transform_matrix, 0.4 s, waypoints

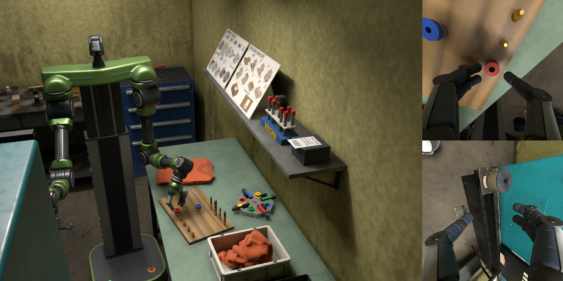R 777 -342 250, 67 -7 -74, 73 -7 67, 70, tips 0 -44 146, 12 43 147, -12 43 147. L 400 264 81, 0 0 -100, 43 -90 0, 38, tips 0 29 145, 12 -27 147, -12 -27 147. Base. Camera 2133 -184 1386, -83 31 -46, 36 93 -1
right matrix: 0.098 0.735 0.671 0.777 0.995 -0.067 -0.071 -0.342 -0.007 0.675 -0.738 0.250; gripper: 0.070; thumb: 0.000 -0.044 0.146; index: 0.012 0.043 0.147; middle: -0.012 0.043 0.147
left matrix: 0.901 0.434 -0.002 0.400 0.434 -0.901 -0.001 0.264 -0.002 0.000 -1.000 0.081; gripper: 0.038; thumb: 0.000 0.029 0.145; index: 0.012 -0.027 0.147; middle: -0.012 -0.027 0.147
base: 0.000 0.000 0.000

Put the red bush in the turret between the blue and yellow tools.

right thumb: 0.000 -0.045 0.146; index: 0.012 0.044 0.147; middle: -0.012 0.044 0.147
left matrix: 0.901 0.434 -0.001 0.403 0.434 -0.901 0.000 0.266 -0.001 0.000 -1.000 0.058; thumb: 0.000 0.028 0.145
